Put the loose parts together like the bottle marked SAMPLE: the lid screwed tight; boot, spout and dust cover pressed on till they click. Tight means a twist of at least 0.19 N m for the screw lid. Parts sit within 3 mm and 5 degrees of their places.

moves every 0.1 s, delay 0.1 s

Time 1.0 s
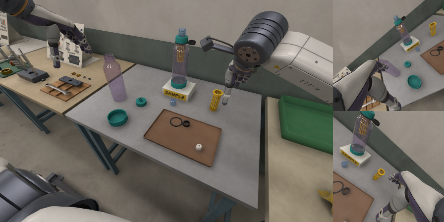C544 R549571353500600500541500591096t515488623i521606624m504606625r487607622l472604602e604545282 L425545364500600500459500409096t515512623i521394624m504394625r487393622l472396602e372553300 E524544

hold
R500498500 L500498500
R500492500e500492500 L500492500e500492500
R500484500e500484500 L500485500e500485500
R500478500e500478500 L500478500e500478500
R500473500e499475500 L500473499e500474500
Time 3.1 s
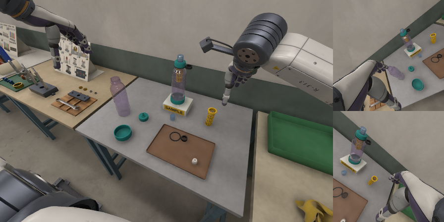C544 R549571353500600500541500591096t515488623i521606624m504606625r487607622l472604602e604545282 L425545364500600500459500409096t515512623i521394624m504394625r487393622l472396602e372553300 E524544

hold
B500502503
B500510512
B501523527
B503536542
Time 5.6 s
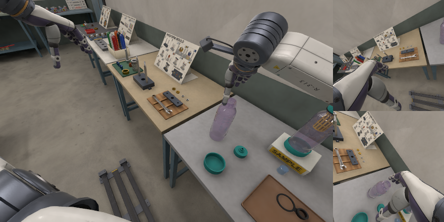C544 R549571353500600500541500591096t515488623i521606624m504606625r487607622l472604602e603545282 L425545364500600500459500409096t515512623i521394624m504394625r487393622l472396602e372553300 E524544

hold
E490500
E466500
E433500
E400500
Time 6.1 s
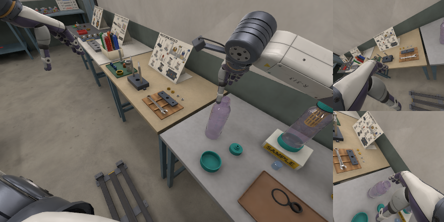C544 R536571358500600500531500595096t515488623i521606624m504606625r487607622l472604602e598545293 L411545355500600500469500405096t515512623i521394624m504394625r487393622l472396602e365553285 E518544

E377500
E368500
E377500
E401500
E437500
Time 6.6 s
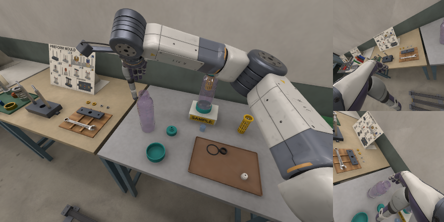C544 R455571357500600500468500595096t515488623i521606624m504606625r487607622l472604602e543545341 L356545280500600500532500405096t515512623i521394624m504394625r487393622l472396602e361553197 E482544

hold
hold
hold
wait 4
Rr500499500
Ri501500500m501500500r500482501l500495503
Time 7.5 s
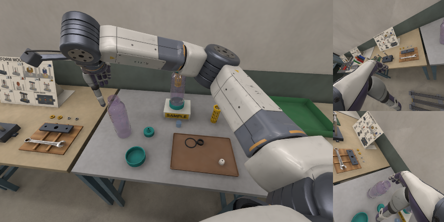C544 R442571351500600500458500591096t515488623i521606624m504606625r487606622l472604602e531545346 L352545264500600500542500409096t515512623i521394624m504394625r487393622l472396602e366553182 E475544

Ri502500500r501452490l503467506
Ri502500500m502500500r502438461l507440489
Rr502458450l507444459
Rr501485459l502473455
Rl501496471
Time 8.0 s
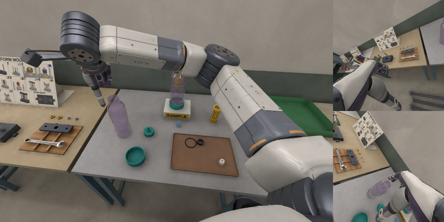C544 R442571351500600500458500591096t515488623i523606624m506606625r490540573l479537570e531545346 L352545264500600500542500409096t515512623i521394624m504394625r487393622l472396602e366553182 E475544

hold
Rr500500498l501500496
hold
hold
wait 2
Le498502502
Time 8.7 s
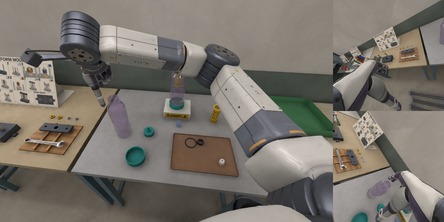C544 R442571351500600500458500591096t515488623i523606624m506606625r490540566l479539559e531545346 L352545264500600500542500409096t515512623i521394624m504394625r487393622l472396602e366553182 E475544

L502502503501500499500
L507507510503499496500
L513515518504498493500
L519522527507498490500e499515503
L524527533509498487500e499517505
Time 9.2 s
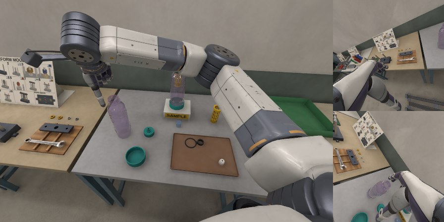C544 R442571351500600500458500591096t515488623i523606624m506606625r490540566l479539559e531545346 L357551272509599506544502410096t515512623i521394624m504394625r487393622l472396602e365556184 E475544

L526528536510497486500e500516503
L526529536510497485500e500516504
L527529536511497485500e501515502
L526529536511497486500e501510501
L526529537510497486500e500504500
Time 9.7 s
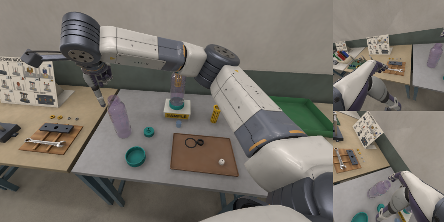C544 R442571351500600500458500591096t515488623i523606624m506606625r490540566l479539559e531546346 L372566291533591524549505413096t515512623i521394624m504394625r487393622l472396602e365563185 E475544

L525528535510497486500e499496502
L524527533510497487500e498497504
L522526531509496488500e498518513
L523526533509496488500e499542523
L526528537510497486500
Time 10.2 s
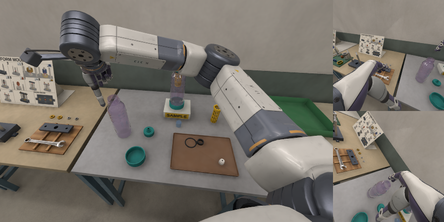C544 R441571351500600500458500591096t515488623i523606624m506606625r490540566l479539559e531545346 L385579309551576540555507417096t515512623i521394624m504394625r487393622l472396602e364570190 E475544

L527530537510497486500
L527530537510497486500
L527530536510497486500
L528531536510497486500
L527531536510496486500
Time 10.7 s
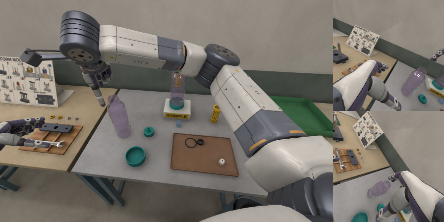C544 R442571351500600500458500591096t515488623i523606624m506606625r490540566l479539559e531545346 L400594329565552554561506421096t515512623i521394624m504394625r487393622l472396602e372598205 E475544

L527531536510496486500
L527531537510496486500
L528531537510497487500
L528532536510497486500
L527533534510496486500
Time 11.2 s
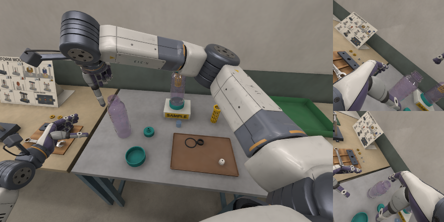C544 R442571351500600500458500591096t515488623i523606624m506606625r490540566l479539559e531545346 L415609349572524565566504425096t515512623i521394624m504394625r487393622l472396602e392620219 E475544

L525536531509496486500
L522535526508497488500
L516529518506497491500
L510520511505498494500
L505511505503499496500
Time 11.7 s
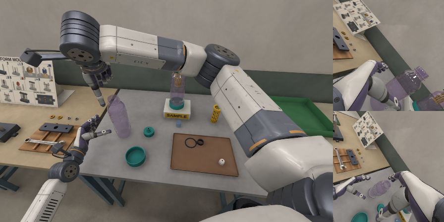C544 R442571351500600500458500591096t515488623i523606624m506606625r490540566l479539559e531545346 L426623361571501570570501429096t515512623i521394624m504394625r487393622l472396602e402626228 E475544

L500504502
hold
L500500500
L501500500
L505500505
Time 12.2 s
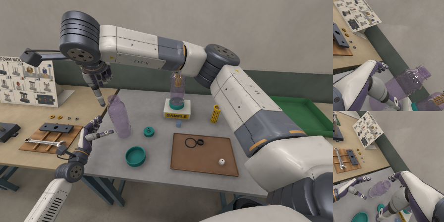C544 R442571351500600500458500591096t515488623i523606624m506606625r490540566l479539559e531545346 L426624361571499570570500429096t515512623i521394624m504394625r487393622l472396602e401625229 E475544

L511500512499500501500
L518500519
L523500522t500496501i500504501m500505500r500505500l500503502
L522500522t500494502i500503501m500502500
L518500519t500498501i500503501m500503500r500503500l500502501
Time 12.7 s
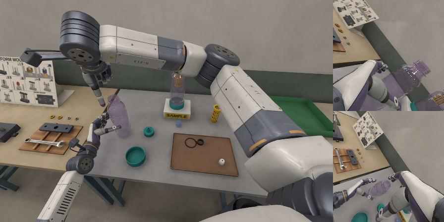C544 R442571351500600500458500591096t515488623i523606624m506606625r490540566l479539559e531545346 L435624370571500570570500429096t515509624i521397625m504397625r488397622l472398604e412629237 E475544

L514500515t500499500m500502500r500501500
L511500511t500496500i500505500m500505500r500505500l500503502
L508500507i500504500m500505500l500505502
L504500503t500501500i500503499m500505500r500505500l500504502
L501501501i500504500m500505500r500505500l500501501
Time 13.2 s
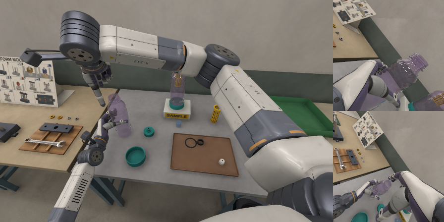C544 R441571351500600500458500591096t515488623i523606624m506606625r490540566l479539559e531545346 L440624375571501570570500429088t515506624i521402625m504403625r488403622l472404607e418629243 E475544

Li500499500m500505500r500505500l500507503
Lt500501500m500505500r500505500l500504502
Lm500505500r500505500l500505502
Lm500505500r500505500l500505501
Lm500505500r500505500
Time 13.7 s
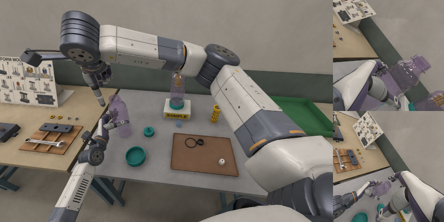C544 R442571351500600500458500591096t515488623i523606624m506606625r490540566l479539559e531545346 L440624375571501570570500429088t515509624i521401625m504410625r488410622l472412609e418629243 E475544

Lt500496501i500502500m500501500r500501500l500499500
Lt500482504i500509502m500502500r500501500l500496499
Lt500469504i500515502m500506500r500502500
Lt500467502i500516501m500510499r500505500l500499500
Lt498472501m500514498r501507500
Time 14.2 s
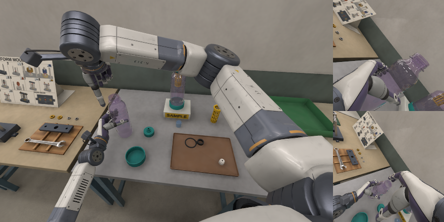C544 R442571351500600500458500591096t515488623i523606624m506606625r490540566l479539559e531545346 L440624375571501570570500429077t517500626i521408627m504408626r487409621l472409609e418629243 E475544

Lr501508500l500501500
R501501500t500504501i500494501m500495500 Lr501508500l500502501
R509506501t500512501i500485501m500488500 Lt497474501r501508500
R519513501500501500500t500512501i501486501m500488500
R531521503500502500500t500513500i501489500m500488500
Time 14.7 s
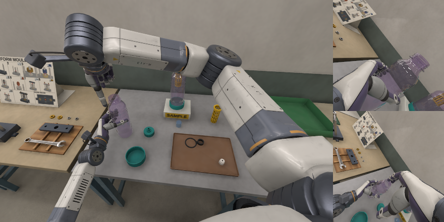C544 R445573352500600500458500591081t515498624i523592626m506596625r490540566l479539559e535547347 L440624376571501570570500429076t516501626i521409626m504410625r488410622l472410609e418629243 E475544

R541528504500503500500t500512500i500489500m500488500 L501499501
R546531504500503500500t500513500i500489500m500488500 L501490500
R547532503500503500500t500503500i499500500m500499500 L502479498
R546531502499503500500t500513499i500496499m500495499r500500498l500500499 L509470486
R546531503499503499500t500503500i500497500m500495500r501500500l500501500 L516468472t496474501m501513499l501500500
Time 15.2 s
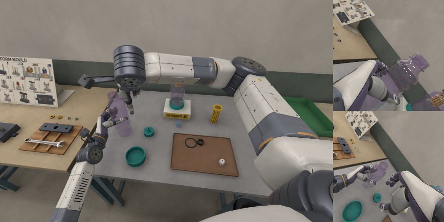C544 R468589353499600500463500593055t515513624i523582625m506584625r490540566l479539559e558556346 L442617373571501570570500429076t516501626i521409626m503410625r488410622l472410609e425632241 E475544

R546531503500503499500t500502500m500495500 L522474461
R547532503500503500500t500505500i500497500m500497500 L525483456
R547532503500503500500t500499500i500499500m500499500 L527493454
R546531503500503500500i500501500l500499500 L528498453
R545531503500503500500i500501500 L527501455
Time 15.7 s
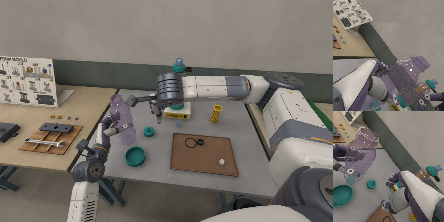C544 R492605355499600500468500595047t515517624i524578626m506578625r491540566l479539559e584563338 L454610351570501571571500430076t515501626i521410626m504410626r488410622l473409609e444638222 E475544

R546532503500503499500r499500500 L525502459501501499500
R546531503500503499500 L518506472
R546531503500504500500 L511510485
R546532504500504500500 L504509494t498474501l499501501
R546532504500503500500
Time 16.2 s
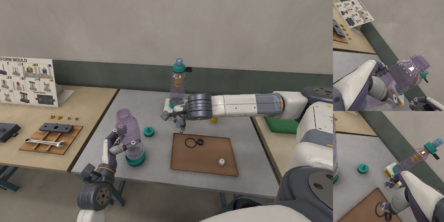C544 R516622357500600500474500597048t515515624i524578625m506578625r490540566l478539559e605564322 L461613338571500571571500429076t515501626i521410626m504410626r488410622l472410609e450638208 E475544

R546532503500503500500 L500501500
R546531503500503500500
R543531503500503500500 L501500500l500499500
R537530503500503500500
R524527502
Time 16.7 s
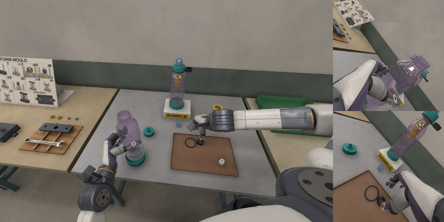C544 R539638358500600500479500598048t515515624i524578625m506578625r490540566l478539559e618560308 L462613338571500570570500429076t515501626i521410626m504410626r488410622l472409609e449638208 E475544

R511522501500502500500 Lt499475502i499511501l501502501
R502513500
hold
hold
hold
L499504499
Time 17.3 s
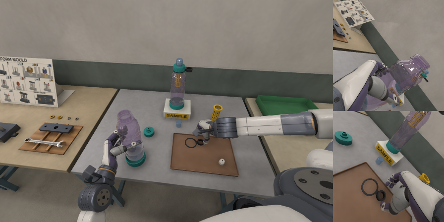C544 R542644358500600500481500598048t515515624i524578625m506578625r490540566l478539559e618561308 L462613338571500570570500429077t515502626i521410627m504410626r488410622l472410609e449638208 E475544

R500500500 L498509498501500499500
L498512498l499500500
L498513499501500500500
L499514499
L500515499
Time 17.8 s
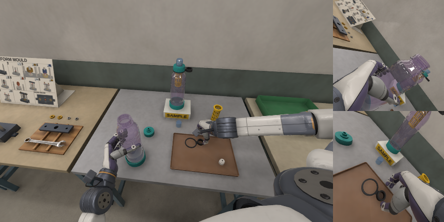C544 R542644358500600500481500598048t515515624i524578625m506578625r490540566l478539559e618561308 L461619337571498570570501429077t515502626i521410627m504410626r488410622l472410609e444638206 E475544

L500512500
L500509500
L500507500
L500507500
L500506500
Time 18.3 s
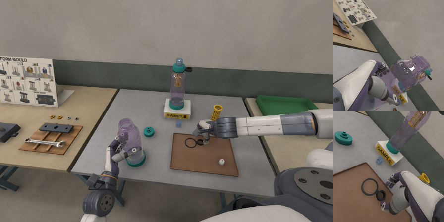C544 R542644358500600500481500598048t515515624i524578625m506578625r490540566l478539559e618561308 L461623338571498570570501429077t516502626i521410627m504410626r488410622l472410609e441638205 E475544

hold
L500502500
L500499500
L500496500
L500494500
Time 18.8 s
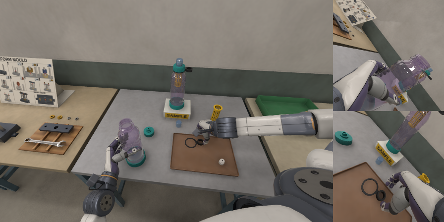C544 R542644358500600500481500598048t515515624i524578625m506578625r490540566l478539559e618561308 L461623337571499570570501429077t515502626i521410627m504410626r488410622l471410609e442638205 E475544

hold
L500497500t498475501r500508500l501500500
hold
hold
hold
L500502500
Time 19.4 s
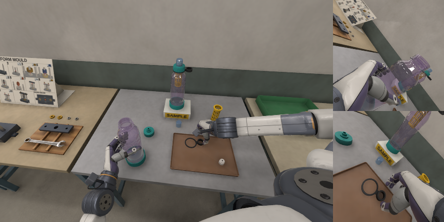C544 R542644358500600500481500598048t515515624i524578625m506578625r490540566l478539559e618561308 L461622337571499570570500429077t514502626i520410627m504410626r487410622l472409609e443638205 E475544

L500505499501500499500
L500507499
L499506499
L499505500
hold
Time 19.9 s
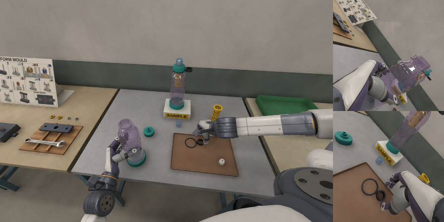C544 R542644358500600500481500598048t515515624i524578625m506578625r490540566l478539559e618561308 L461623337571497570570501429077t515502626i521410627m504411626r487410622l472410609e440638205 E475544

hold
hold
R500506501t500503500i500498500m500499500
R500513501t501511499i500495499m500495499r500500498l501501499
R499516500t500505500i500498500m500498500r500500499l501500500
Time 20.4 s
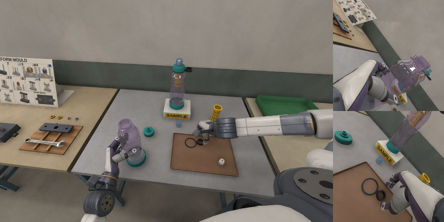C544 R542647359500600500481500598042t515519624i524576625m506577625r490540566l479539559e617562309 L461623337571497570570501429076t516502626i521410627m504411626r487411622l472410609e440638205 E475544

R499515500t500511498i500494499m500494499r500500498l500500498
R499513500t499502501i500496501m500496501r500500501l500500501
R500510500t500502501 L499504499t496476501m501511498l500501500
R500506500t500501501i500496501m500496501
Rt500504500i500494500m500495500
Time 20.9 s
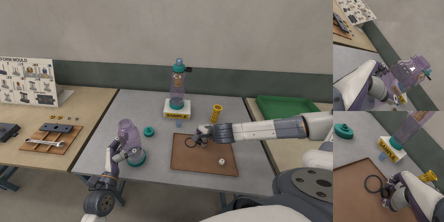C544 R542653358500600500481500598031t515525625i524570626m506571626r490540566l479539560e616564310 L461623337571497570570501429077t516502626i521410627m505411626r488411622l472411609e440638205 E475544

Rt500505500i500493500m500494500 Li500510500m500511499l500499500
Rt500506499i500496499m500497499
R500502500t502518495i499491497m500493497r500500498l500500498
Rt503529489i498486495m500488494r500500497l501500497
Rt504532487i498485495m500486494 Lt495476502l500502500
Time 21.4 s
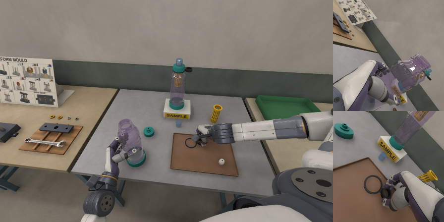C544 R542653358500600500481500598026t515527624i524567626m506568625r490540564l479539558e616564310 L461623337571497570570501429076t516502626i522411627m505411626r488411622l472410609e440638205 E475544

Rt503532488i497484495m500485494r500500497l501501497
Rr500500497 Ll500499500
Rl500500498
R500499500m499485494r500500497l500500498
R499490500
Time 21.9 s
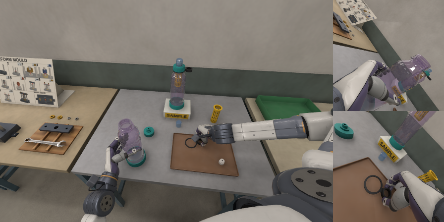C544 R542653358500600500481500598025t515527624i524567625m506568625r490540560l479540554e616564310 L461623337571497570570501429077t516503626i522410627m505411626r488411622l472409609e440638205 E475544

R497478500t504532488r500501497l500501498
R488466497
R478458494
R471456492i498483495r500501498l500501498
R468457491
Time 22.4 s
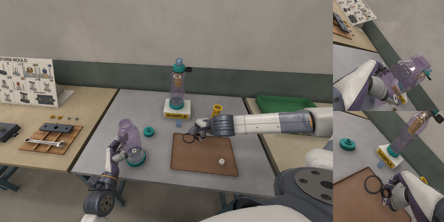C544 R534635356500600500481500598025t515527624i524567626m506568625r490541557l478541552e616562311 L461623337571497570570501429077t515503626i522410627m505411626r488411622l472409609e440638205 E475544

R467457490e485500520
R467457490t504531488r500502499
R467457491
R467458490499501500500
R468458491
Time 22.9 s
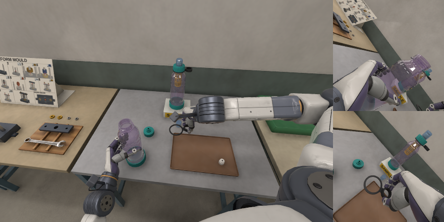C544 R517613351500600500482500598025t515528624i524567626m506568625r490543555l478542551e606562323 L461623337571497570570501429077t515503626i522410627m505411626r488411622l472409609e440638205 E475544

R467458491
R467458490
R467458490
R466460490
R463464489e451476525
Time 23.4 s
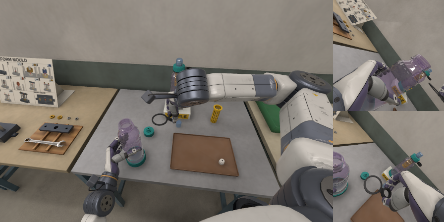C544 R500590346500600500482500598025t515528624i524567626m506568625r490543555l478542551e585558338 L461623337571497570570501429077t515503626i522410627m505411626r488411622l472409609e440638205 E475544

R457473487e449464521
R452483486e446459516
R452494486500501500500e448459510
R457502487e452468505
R471509492e468487503
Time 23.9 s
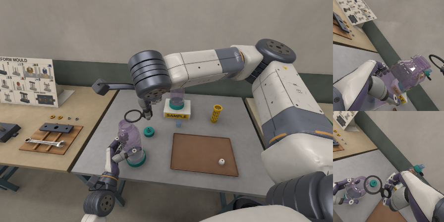C544 R477583338500600500483500599025t515528624i524567626m506568625r490543555l478542551e558539346 L461623337571497570570501429077t515503626i522410627m505411626r488411622l472409609e440638205 E475544

R486514496e484502502 Lt497476502i498510501r501507500l500501500
hold
R500504500
hold
hold
